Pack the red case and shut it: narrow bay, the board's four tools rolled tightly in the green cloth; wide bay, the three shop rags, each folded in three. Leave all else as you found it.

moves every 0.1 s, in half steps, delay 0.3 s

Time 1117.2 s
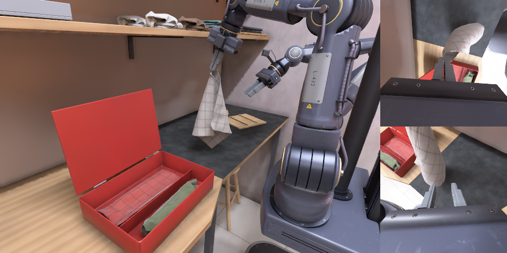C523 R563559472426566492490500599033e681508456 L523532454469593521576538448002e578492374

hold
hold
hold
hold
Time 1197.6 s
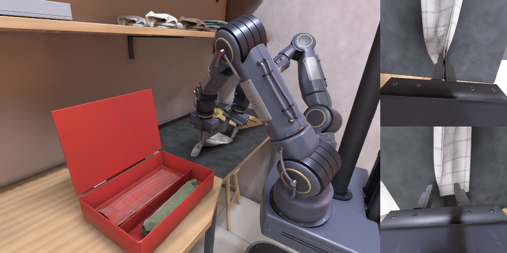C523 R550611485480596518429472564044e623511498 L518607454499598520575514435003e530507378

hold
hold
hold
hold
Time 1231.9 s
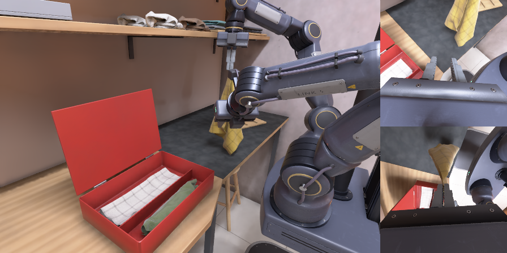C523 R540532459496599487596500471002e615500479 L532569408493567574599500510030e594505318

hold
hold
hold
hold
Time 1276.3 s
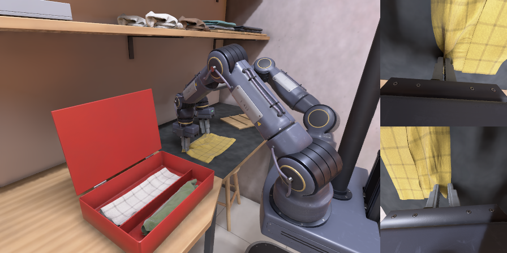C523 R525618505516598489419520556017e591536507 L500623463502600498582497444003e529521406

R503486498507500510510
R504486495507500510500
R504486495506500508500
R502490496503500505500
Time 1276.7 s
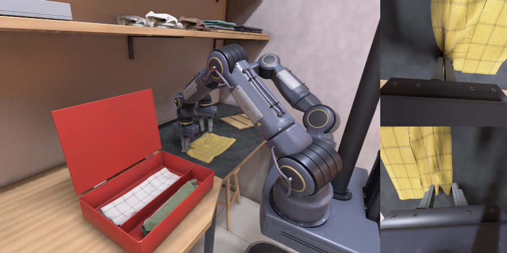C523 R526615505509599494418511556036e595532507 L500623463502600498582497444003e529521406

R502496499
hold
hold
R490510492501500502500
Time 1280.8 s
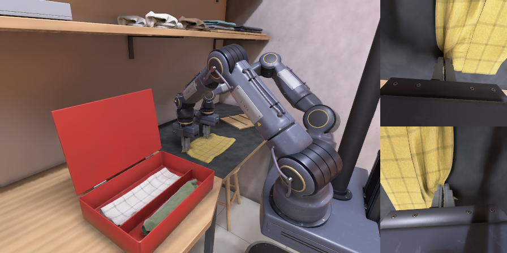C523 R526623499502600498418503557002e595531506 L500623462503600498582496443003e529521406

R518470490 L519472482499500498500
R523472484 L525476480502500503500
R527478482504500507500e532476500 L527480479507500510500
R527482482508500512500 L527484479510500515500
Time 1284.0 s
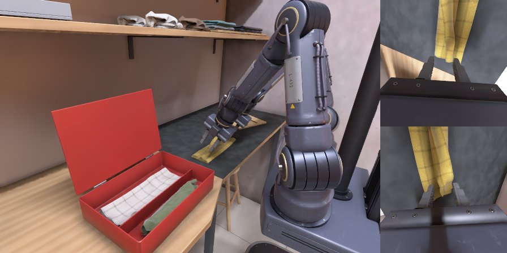C523 R547608486461588527427453550040e624503486 L521608447462589526573546450040e567496387

R499496498487500485500 L500496500489500483500
R501498497
hold
hold
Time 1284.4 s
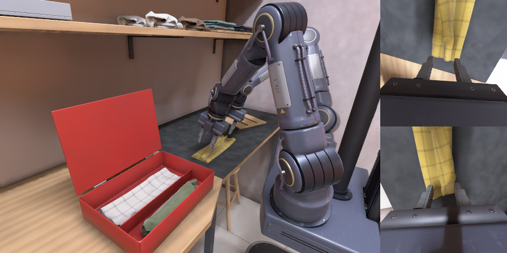C523 R546607487479597515420475555044e622505490 L520607448479597514580525445044e553498384

R492504503495500489500 L500506500494500492500
R484510506487500480500 L502512503488500482500
R478514507484500477500 L502516506485500474500
R482512505484500477500 L503514505485500474500
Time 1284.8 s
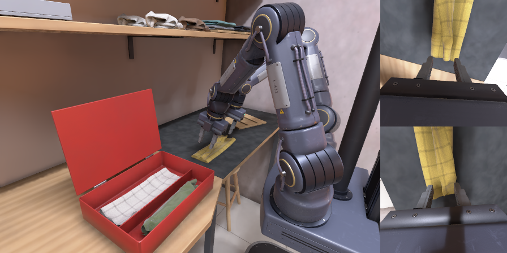C523 R547607486480597513420476555044e622506491 L520607448481597513580523445044e552498384

R482510505484500477500 L504512502484500477500
R482510505484500477500 L504512502484500477500
R482510505484500477500 L502514503484500477500
R483510504485500478500 L501514502487500480500
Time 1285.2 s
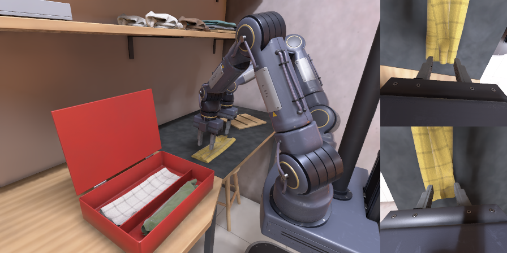C523 R542610488497600502418497556044e613512497 L521610449498600502582503444044e544502389

R489512502489500483500 L503516501490500485500
R497514499492500488500 L503518498492500488500
R501512497496500493500 L503520498496500493500
R501512497497500495500 L502522496497500495500
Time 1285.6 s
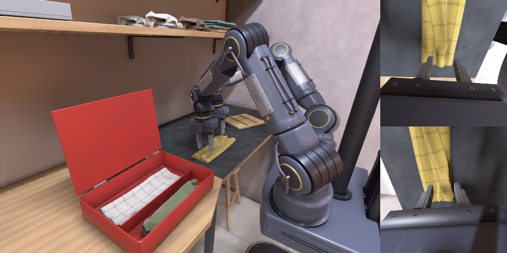C523 R538612489514599491419517556044e603521501 L521613450513599491581484444044e538508395

R501514497497500495500 L502520499497500495500
R502512496496500493500 L503520498497500495500
R507508493 L505512497
R510504491 L506504494
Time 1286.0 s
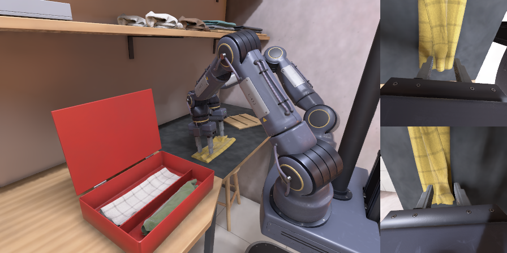C523 R538615489518597487419522555044e598525503 L521617450518598488581479445044e534512399

R513500491 L507500493
R513500491 L507500493
R512500489e506502506 L508500494
R514500488 L508498494
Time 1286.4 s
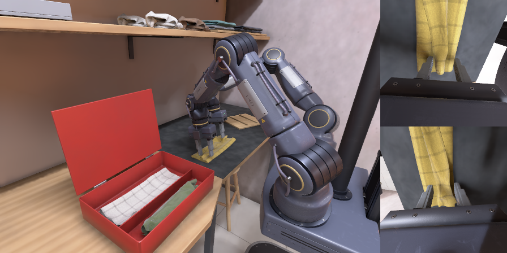C523 R539617488521597485420526554044e597526503 L522620449520597487580476445044e533514400

R515500490 L508498494
R513498491 L508498494
R512500489 L509498492
R512502489 L509498492
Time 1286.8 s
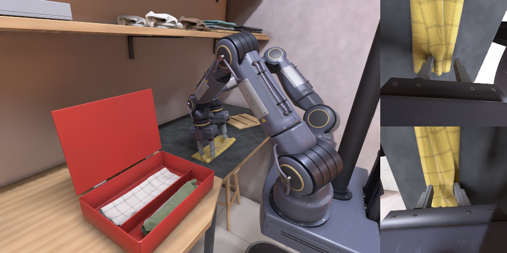C523 R542618486521597485420526554044e599526504 L524620448520597487580476445044e534513400

R515502490 L510498493
R515502490 L510500493
R515502490 L510500493
R512502489 L507498493
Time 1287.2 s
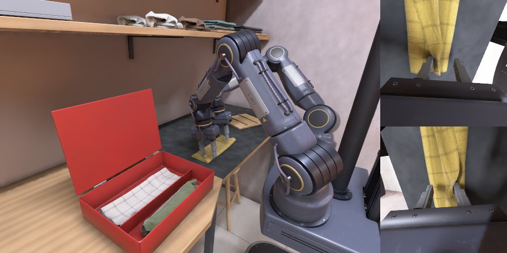C523 R545618484521597485420526554044e600524504 L525620447520597487580476445044e534512399

L507498496
R505500497
hold
hold
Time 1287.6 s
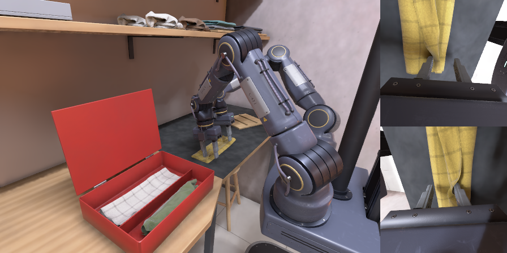C523 R547619483521597485420526554044e602523503 L527620446520597487580476445044e535512398

hold
R506500494501500502500 L504498495
R510500491502500503500 L508498494501500502500
R512500489502500503500 L512498492502500503500
R513502491502500503500 L512500492502500503500
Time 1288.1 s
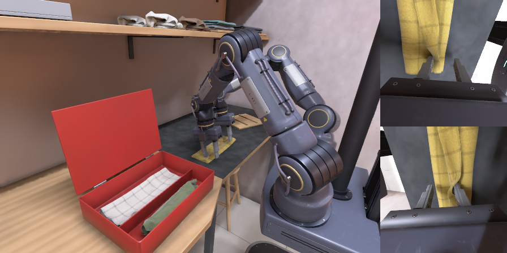C523 R547619483521597485420526554044e602523503 L527620446520597487580476445044e535511398

R513502491503500505500 L510500493
R513502491 L511500495502500503500
R512502489502500503500 L511498495502500503500
R513500491505500504500 L510500493503500505500
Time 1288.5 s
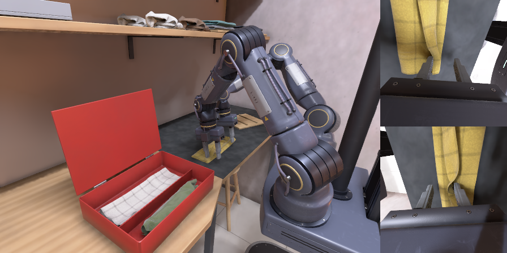C523 R550619481519597487420523555044e604521503 L529620445518598488580478445044e536510397

R512500492503500505500 L507500493503500505500
R512500492503500505500 L510500493503500505500
R512502492503500505500 L510498493503500505500
R513500491503500505500 L510498493503500505500
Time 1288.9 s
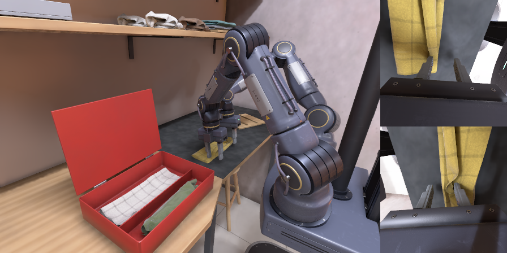C523 R552620479516598490419519555044e606519502 L531621444515598490581481444044e538509396

R510500491503500505500 L508500494503500505500
R512500492503500505500 L508500494503500505500e514492500
R512502492503500505500 L510500493503500505500
R512502492 L510500493
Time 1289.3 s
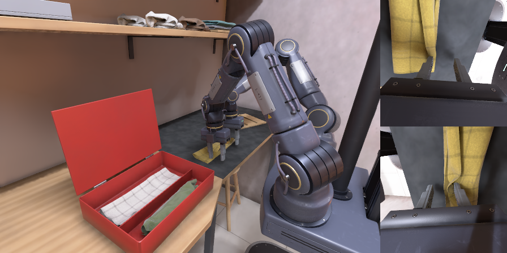C523 R555620478512599492418515556044e609517500 L533621443512599492582485444044e540507394

R507500493501500502500 L507500496502500503500
L502498499501500502500
hold
hold
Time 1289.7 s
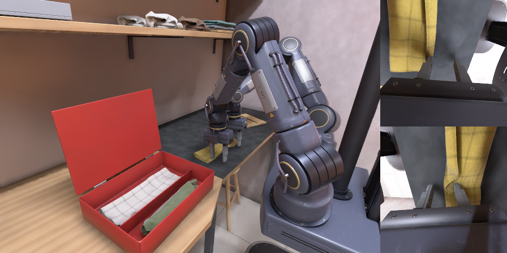C523 R557621477509599494418511556044e611515499 L535621442509599494582489444044e543505394

hold
R503492498 L502494496
R507486496 L504488495
R507482496 L505484497
R505482497 L503484498
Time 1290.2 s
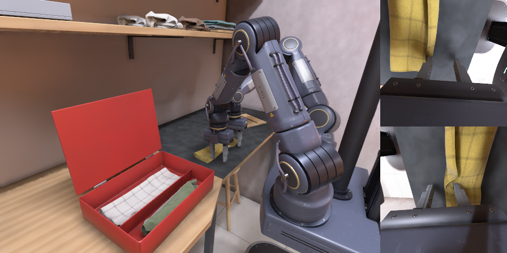C523 R557620476509599494418511556044e611515499 L535621442509599494582489444044e543505394

R499478506 L496480498502500503500
R495474511 L490474499503500505500
R490470514499500498500 L486470500504500507500
R488470515 L484470501503500505500
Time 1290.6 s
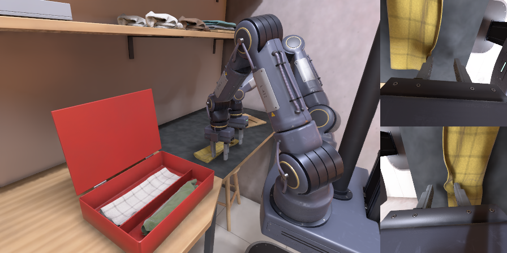C523 R558617476509599494418511556044e613513498 L535618441509599494582489444044e544504392

R490470517498500497500 L484470501503500505500
R490472517 L484470501504500507500
R490472517 L484470501504500507500
R491474516501500497500 L486474500503500505500
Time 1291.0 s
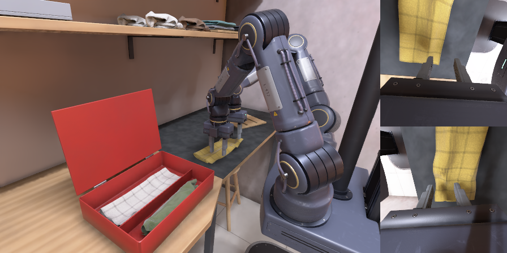C523 R556612479510599493418512556044e615512497 L533613442505600497582494444044e546501388

R497482509 L490482499502500503500
R498494501
hold
L502500499
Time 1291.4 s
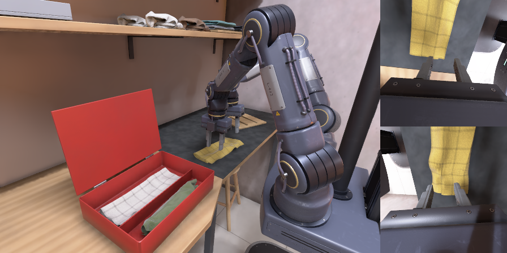C523 R554606483511599492418514556044e616512497 L529607442501600499583499444044e547499384

R502500499501500502500 L500502500501500502500
R498510501508500512500 L494508509506500508500
R495518503515500522500 L488516518511500517500
R493522504519500528500 L486520522515500519500
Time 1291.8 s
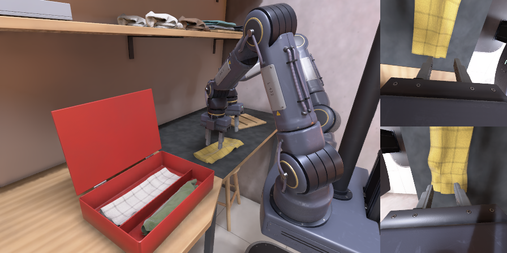C523 R553605483512599492418514556044e615512497 L529606442500600500583500444044e547499383

R493522507519500528500 L484522523515500519500
R493522507519500528500 L481520522513500520500
R492522506519500528500 L482520524513500520500
R493520504519500528500 L484520523513500520500
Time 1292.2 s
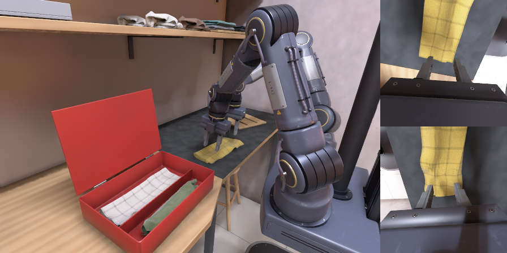C523 R552610484497600503417496556044e619509495 L526610446489599508582513444044e549499385

R495520503517500525500 L485520520513500520500
R496516501511500517500 L492516513509500513500
R497512499507500510500 L498514504506500508500
R499512498503500505500e493506507 L498512501
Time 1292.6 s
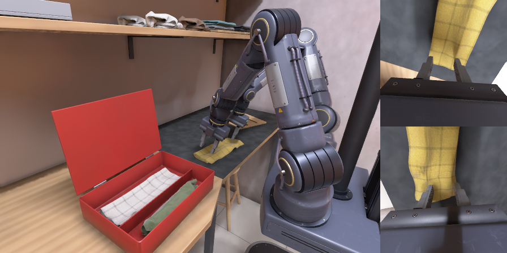C523 R550614486477596516421472554044e620506491 L522614451476596517579529446044e553500391

R502512496502500503500 L499512498502500503500
R502512499502500503500 L501512497
R500510500 L501512497502500503500
R497508502 L497508499
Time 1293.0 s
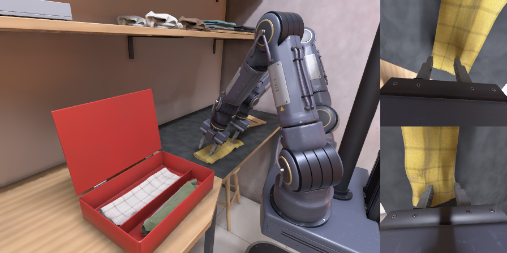C523 R550618486471593520423464553044e619506490 L521618453471593520577536447044e558501396

R492502506 L497502502
R490498507 L495498503
R490498507 L495500503
R490498507 L495500503
